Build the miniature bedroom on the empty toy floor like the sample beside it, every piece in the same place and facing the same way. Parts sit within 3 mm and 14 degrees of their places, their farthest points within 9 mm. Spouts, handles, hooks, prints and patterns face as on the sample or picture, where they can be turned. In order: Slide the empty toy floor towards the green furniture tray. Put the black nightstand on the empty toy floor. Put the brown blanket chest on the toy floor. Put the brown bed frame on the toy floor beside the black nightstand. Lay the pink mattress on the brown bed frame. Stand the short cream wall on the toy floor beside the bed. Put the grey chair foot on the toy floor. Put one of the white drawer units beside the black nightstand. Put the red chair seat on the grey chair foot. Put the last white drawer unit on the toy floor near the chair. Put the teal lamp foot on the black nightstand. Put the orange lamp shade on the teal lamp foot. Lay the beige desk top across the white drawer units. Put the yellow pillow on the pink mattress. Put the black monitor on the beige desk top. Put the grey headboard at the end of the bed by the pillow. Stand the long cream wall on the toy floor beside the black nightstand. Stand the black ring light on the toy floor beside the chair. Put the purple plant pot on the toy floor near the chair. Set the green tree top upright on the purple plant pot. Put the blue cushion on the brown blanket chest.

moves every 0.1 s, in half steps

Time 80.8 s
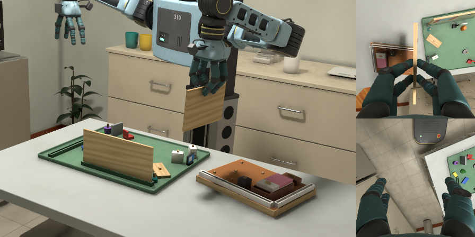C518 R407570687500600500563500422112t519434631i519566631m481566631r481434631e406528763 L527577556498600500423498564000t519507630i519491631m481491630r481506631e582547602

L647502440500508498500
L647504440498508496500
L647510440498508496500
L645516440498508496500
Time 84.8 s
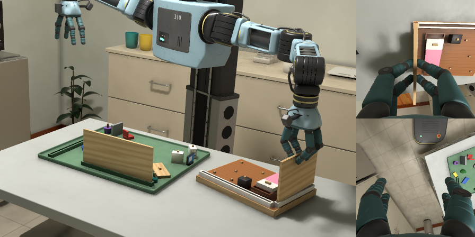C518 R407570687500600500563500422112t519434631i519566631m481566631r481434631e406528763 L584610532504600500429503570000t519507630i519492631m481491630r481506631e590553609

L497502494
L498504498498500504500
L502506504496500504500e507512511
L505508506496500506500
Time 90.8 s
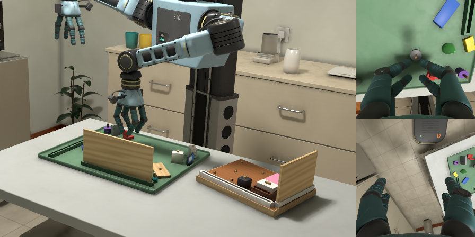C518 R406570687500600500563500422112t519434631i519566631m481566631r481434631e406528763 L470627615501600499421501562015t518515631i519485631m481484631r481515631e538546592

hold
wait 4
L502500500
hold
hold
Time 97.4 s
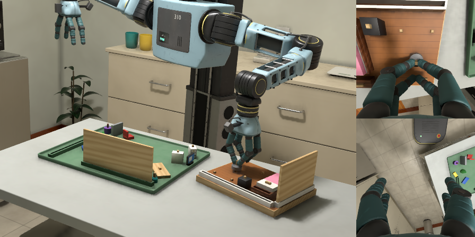C518 R407570687500600500563500422112t519434631i519566631m481566631r481434631e406528763 L554630570499600500429499571001t518510631i519493632m481495630r481506630e604559626

hold
L500498504
L498496504
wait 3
L500500502498500498500
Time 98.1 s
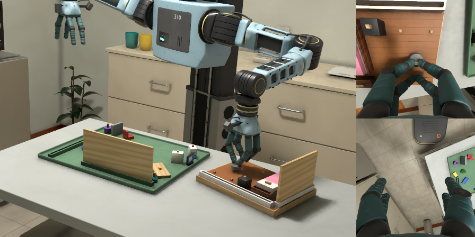C518 R407570687500600500563500422112t519434631i519566631m481566631r481434631e406528763 L554629570500600500429499571001t518510631i519493632m481495630r481506630e604559626

L500502500496500498500
L500504500
L500506500496500500500
L500506502
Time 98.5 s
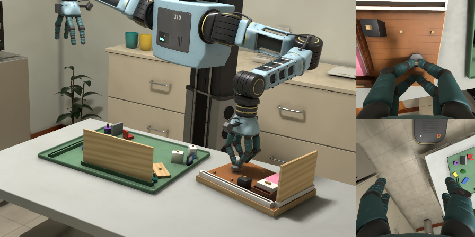C518 R407570687500600500563500422112t519434631i519566631m481566631r481434631e406528763 L554630570501600499429501571001t518510631i519493632m481495630r481506630e604559626

L500508504
L502508504
L502508502
hold
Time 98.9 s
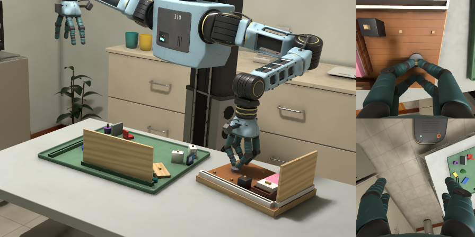C518 R407570687500600500563500422112t519434631i519566631m481566631r481434631e406528763 L554631570500600498429502571001t518510631i519493632m481495630r481506630e604559626

hold
hold
L500508502
L500514502
hold
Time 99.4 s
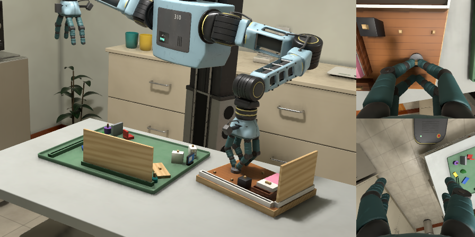C518 R407570687500600500563500422112t519434631i519566631m481566631r481434631e406528763 L554632570500600498429502571001t518510631i519493632m481495630r481506630e604559626

hold
L502510502
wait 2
L502504502t500495498i500509496m500506497r500494497
L502500502t500501500i500501500m500501500r500501500
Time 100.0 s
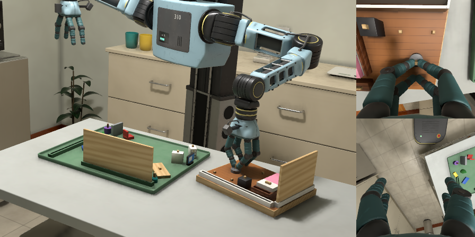C518 R406570688500600500563500422112t519434631i519566631m481566631r481434631e406528763 L554632570500600497429502570001t518509631i519493632m481495630r481506630e604559626

Lt500502500i500498500m500498500r500502500
L500496502t500504500i500496500m500496500r500504500
L498482506t500506500i500491500m500492500r500506500
L491464513500504500500t500506500i500492499m500492500e502502504
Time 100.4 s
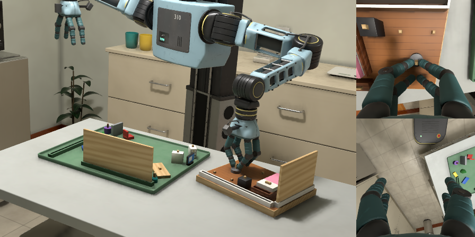C518 R407570687500600500563500422112t519434631i519566631m481566631r481434631e406528763 L554632570500600498429502571009t518514631i519488632m481491631r481511630e604559626

L467452537502520500500t500502500i500495499r500505500e503502506
L438454565502538500500e502500502
L412468589502556500500i500501500e495494490
L399484604502568498500i500501500e484492473
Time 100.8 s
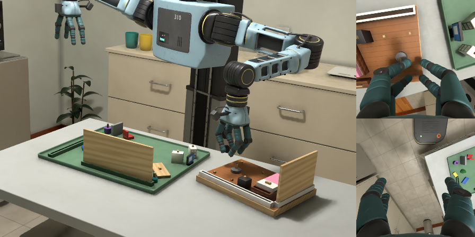C518 R407570687500600500563500422112t519434631i519566631m481566631r481434631e406528763 L545624579500600498443502582016t518516631i519484631m481485631r481515630e604559627

L397496610504572498500m500499500e477490460
L403504604504568500500e468490451
L425512582504552500500
L449518556502532502500
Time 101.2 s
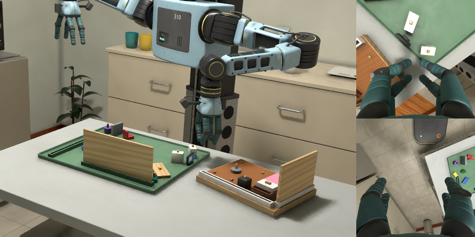C518 R406570687500600500563500422112t519434631i519566631m481566631r481434631e406527763 L530624594501600499475501597015t518516631i519484631m481485631r481515630e600557620

L473518530502516502500
L487512515
hold
hold
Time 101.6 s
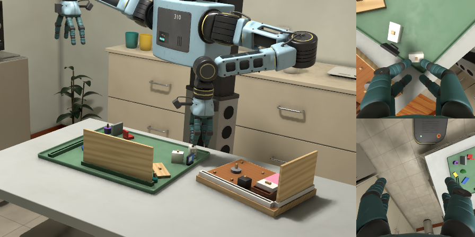C518 R407570687500600500563500422112t519434631i519566631m481566631r481434631e406528763 L525627599500600500485500599015t518516631i519484631m481484631r481515630e598556617

hold
L500500504t500506500i500493500m500494500r500507500
L498504506t500514500i500486500m500486500r500514500
L498506506
L498508504r500509500
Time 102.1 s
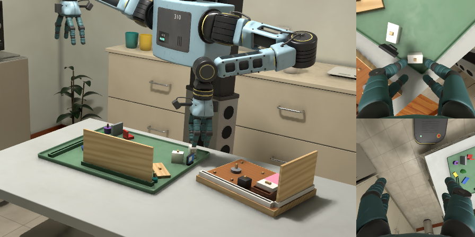C518 R407570687500600500563500422112t519434631i519566631m481566631r481434631e406528763 L524628600500600500485500599037t518527631i519474631m481474631r481526631e597556616

L500508502m500496500
L500510502500498500500
L500510502
L500510502
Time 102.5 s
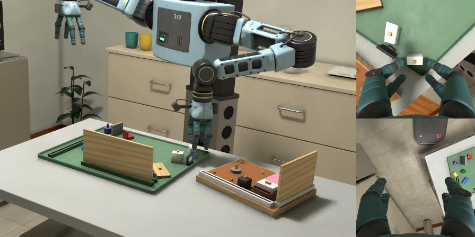C518 R407570687500600500563500422112t519434631i519566631m481566631r481434631e406528763 L524630600500600500484500599043t518530631i519471631m481471631r481529631e597556615

L500508504
L500508504
L500510502
L502510502
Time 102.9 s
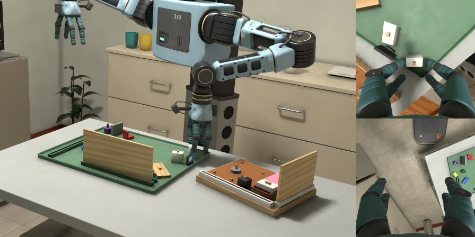C518 R407570687500600500563500422112t519434631i519566631m481566631r481434631e406528763 L524631600500600500484500599043t518530631i519471631m481471631r481529631e596555615

L502510502
L502510502
L500510502
L500508502
